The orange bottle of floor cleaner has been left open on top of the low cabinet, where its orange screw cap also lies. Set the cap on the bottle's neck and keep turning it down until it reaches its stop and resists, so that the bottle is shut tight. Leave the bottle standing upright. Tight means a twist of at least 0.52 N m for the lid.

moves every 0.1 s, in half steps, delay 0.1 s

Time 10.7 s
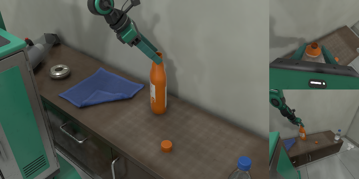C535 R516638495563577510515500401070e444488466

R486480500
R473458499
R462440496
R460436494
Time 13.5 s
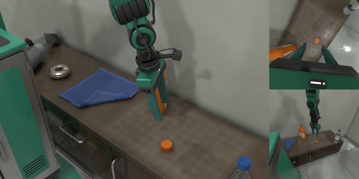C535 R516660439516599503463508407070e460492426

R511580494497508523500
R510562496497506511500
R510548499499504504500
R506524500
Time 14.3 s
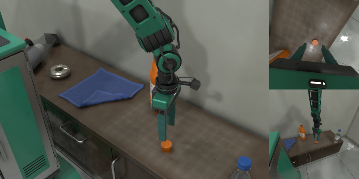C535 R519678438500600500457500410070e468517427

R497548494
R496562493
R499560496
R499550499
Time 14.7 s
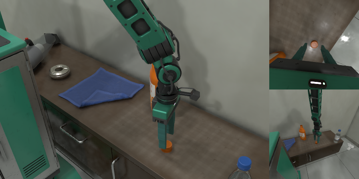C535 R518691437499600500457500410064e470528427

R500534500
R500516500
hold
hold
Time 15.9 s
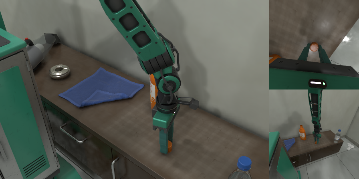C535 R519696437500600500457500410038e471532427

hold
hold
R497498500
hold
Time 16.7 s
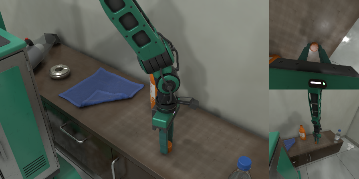C535 R519695436500600500457500410038e471532427

R499452504501498499500e499474482
R500428508503496489500e496444482
R499414513504492479500e487422487
R500402523504490465500e480408492
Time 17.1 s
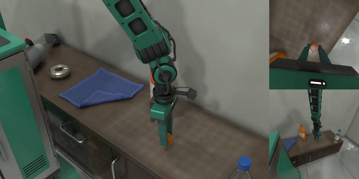C535 R519681438509600502461505408038e468517426

R502402527505490455500
R500402531507490450500
R497402537510490450500
R492402545510490456500
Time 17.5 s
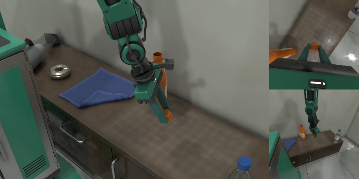C535 R519663444539592508471520406038e463500427

R486396554508490463500
R482400561504490479500
R476406567501488493500
R472414576500486500500
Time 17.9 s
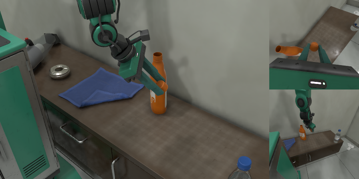C535 R515641455557581516484530406038e455485431

R469420582500486506500
R465434592499486516500
R466448596496484521500
R468468595493484518500
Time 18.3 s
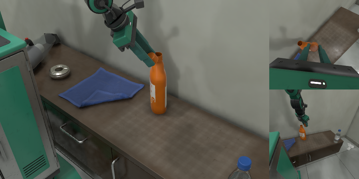C535 R508624476547586521493528404038e442468438

R473486586493488516500
R482502569493492510500
R489508548496494504500
R494506525497496500500
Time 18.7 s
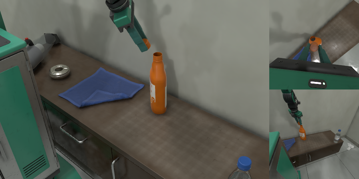C535 R504623490539590520497523403038e439468445

hold
hold
hold
hold
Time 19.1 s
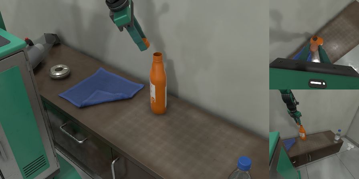C535 R504624492539590520499522402038e439469447

hold
R513508501500500503500
R530520501499500504500
R537528500497500506500
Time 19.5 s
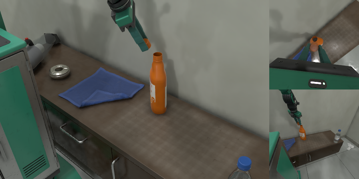C535 R506625492538591520498522402038e440470447

R534530503497500506500
R527526507
R521520510e531538491
R516512510
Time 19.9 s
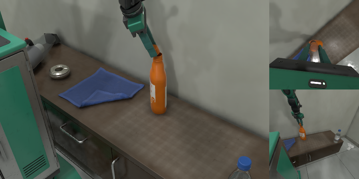C535 R513632493534592518498520402038e445477448

R511508508500500500500
R509504508497500506500
R506502506493500513500
R504502504489500520500
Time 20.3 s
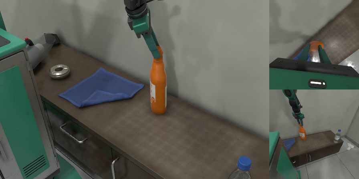C535 R515634494530594516497518402038e448481449

R503504503487500524500
R500504500485500527500
R497504500483500528500
R496508501486500526500
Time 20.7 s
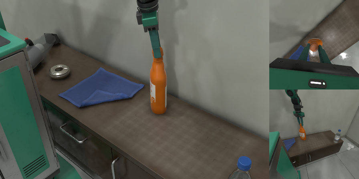C535 R516634494513599507495507400038e450485452

R496510499489500520500
R497506497494500511500
hold
R497498500
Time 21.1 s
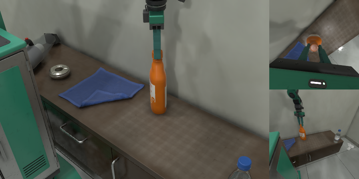C535 R515636494500600500494500400038e452493456

hold
R499500501
R499508501
R497514500
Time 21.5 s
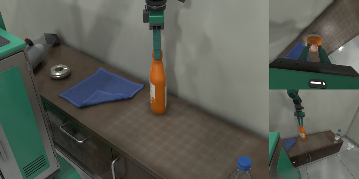C535 R515636494500600500494501400038e452493456

R497516500
R497514500500506500500
R496514499500538500500
R494514500500576500500
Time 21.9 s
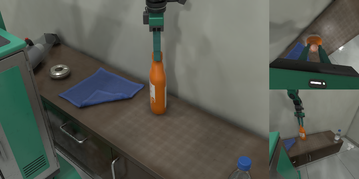C535 R515638494500600500482500402038e453494455

R496516499500600500500e531534463
R497516500500610500500e534538457
R497516500500614500500e532540459
R496516499500616500500e530542462
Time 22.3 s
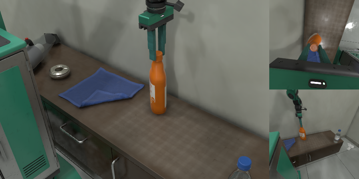C535 R515638494500600500424500435038e456497450

R496514499500616500500e528542463
R496514499500616500500e528546466
R497514500500616500500e528548466
R497514500500616500500
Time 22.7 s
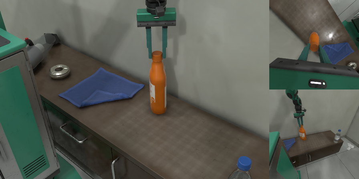C535 R515638494501600500401501517038e460501444

R496514499500618500500
R496514499500618500500
R496514499500618500500e524556470
R497514497500618500500
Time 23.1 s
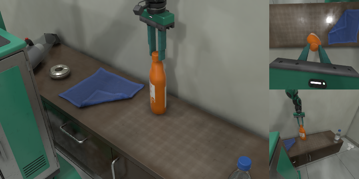C535 R515638494501600500458500591038e464509437

R496514499501618501500
R496514499500618503500
R496514499499616501500e518558479
R496514499499616501500e517560477
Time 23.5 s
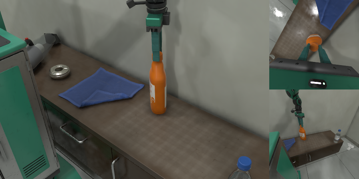C535 R515638494501600500533500594038e466514434

R496514499501610501500
R496514499501594501500
R496510499499556501500
R497506500499520501514
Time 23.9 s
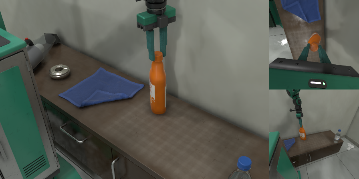C535 R515639494501600500588499548038e469521431

R497504500
hold
hold
R499494501
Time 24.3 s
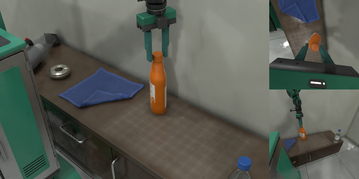C535 R515639494500600499589500545052e469522431

R500470500
R500446500500500500465
R499458501
R499484501
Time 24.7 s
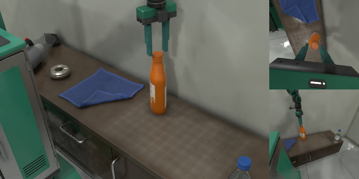C535 R515632494500600500589500545052e468518431

hold
hold
hold
R497502500
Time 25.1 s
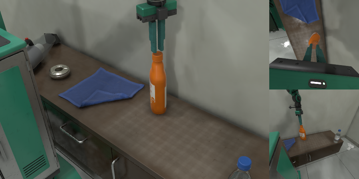C535 R515632494500600500589500545017e468517431

R497510500
R497516500
R497520500e507530487
R497520500
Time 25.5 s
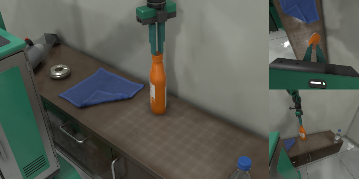C535 R515634494500600500589500545017e468519431

R496518499
hold
hold
R496526499
R494534497
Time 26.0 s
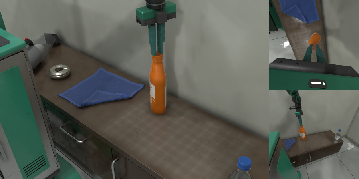C535 R515634494500600500589500545017e468520430

R493540499
R492544497500504500500
R492546497499524501500
R492548497500546503500
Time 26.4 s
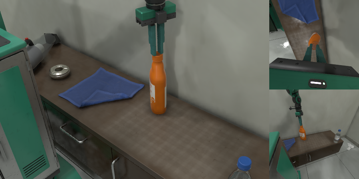C535 R515634494501600500591499541017e468520430

R492548497500556503500e508538491
R492548497499560501500
R492548497499560501500
R492548497499558501500e507534493
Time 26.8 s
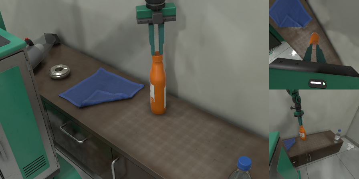C535 R515635494501600500600499503017e469520430

R493548499500538503500e506526497
hold
R494546497499506501500
hold
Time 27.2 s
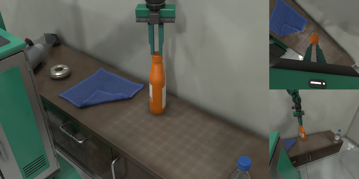C535 R515635494500600500598500482017e468520430

hold
R499522499
R501494501500504500540
R500468500504504493540
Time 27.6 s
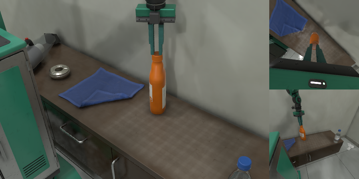C535 R515634494500600500598500481017e468519431

R497442500508502483540
R490434496514500472540
R483436492520500460540e492462371
R473438485525500455540e487470360
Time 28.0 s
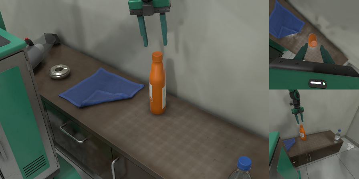C535 R514623493516598508597486480057e467511420

R460440483525500455540e480474373
R446446478522500460534e477476393
R441454475517498469500e478482414
R445466473511498480500
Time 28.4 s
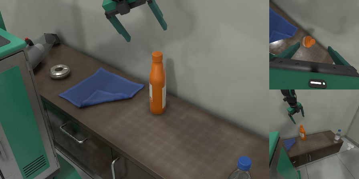C535 R503610488548584525587458474128e462501393

R456478479506500491500
R474492489
hold
hold
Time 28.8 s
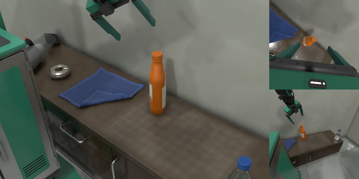C535 R497607485552581527585455473128e460497390

hold
hold
hold
hold
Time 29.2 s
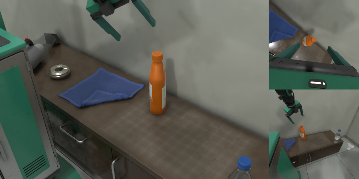C535 R497607485551582527585455473128e460497390

hold
hold
hold
hold
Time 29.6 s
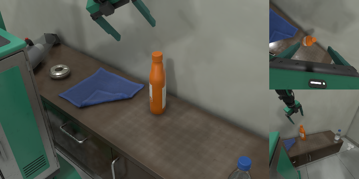C535 R497607485551582527585455473128e460497390

done
